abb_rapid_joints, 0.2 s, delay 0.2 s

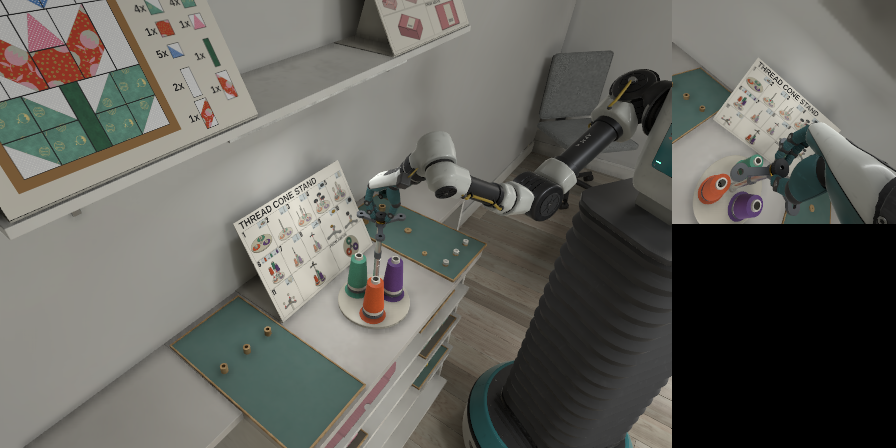R joints 49 -8 69 -37 -95 49, 622 -250 307, 1 0 -100, 57 -82 0, 20, tips 16 29 125, 24 64 125, 6 64 125, -10 43 56, -22 42 51. Torso joints 458. Base. Camera 1026 529 941, -27 -75 -61, -94 34 1
MoveAbsJ [49.1,-7.9,69.0,-36.8,-95.2,49.0], vmax, fine, tool0;
g_MoveTo 20.1;
Set_thumb [15.7,28.7,124.5];
Set_index [24.3,63.6,125.4];
Set_middle [5.6,64.1,125.0];
Set_ring [-9.8,43.2,55.6];
Set_little [-22.1,42.0,50.8];
Set_torso [458.1];
Set_base [0.0,0.0,0.0];

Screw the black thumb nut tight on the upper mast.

MoveAbsJ [63.1,-8.8,39.6,-42.5,-106.5,90.0], vmax, fine, tool0;
g_MoveTo 5.4;
Set_thumb [18.5,43.4,120.5];
Set_index [23.1,57.1,123.6];
Set_middle [6.2,57.8,123.0];
Set_ring [-9.9,42.7,55.7];
Set_little [-21.7,41.6,51.1];
Set_base [0.1,0.2,0.0];
